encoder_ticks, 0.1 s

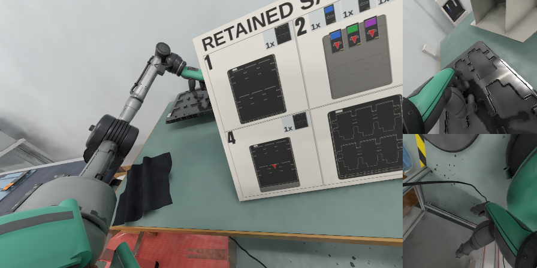R joints -23 16 -10 97 -25 19 -153, 316 -164 330, 92 38 10, 5 14 -99, 96, tips 15 -12 123, 21 106 124, 4 106 125, -13 107 122, -28 104 102. L joints 110 58 -52 56 102 -94 -61, 670 431 768, 0 0 -100, -51 86 1, 9, tips 17 -31 106, 18 -64 108, 6 -45 63, -10 -42 56, -22 -42 51. Torso joints 7. Base. Head 42 16. Camera 295 61 999, 47 64 -60, 58 -74 -34
1783,2226,1936,3146,1766,2265,312,96,15,-12,123,21,106,124,4,106,125,-13,107,122,-28,104,102,3298,2710,1460,2683,3204,980,1359,9,17,-31,106,18,-64,108,6,-45,63,-10,-42,56,-22,-42,51,7,0,0,2048,2526,2231

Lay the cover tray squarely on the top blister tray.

1783,2226,1936,3146,1766,2265,312,96,15,-12,123,21,106,124,4,106,125,-13,107,122,-28,104,102,3293,2722,1463,2700,3210,979,1365,0,19,-38,102,19,-56,104,7,-45,63,-10,-42,57,-21,-42,51,7,0,0,2048,2525,2231
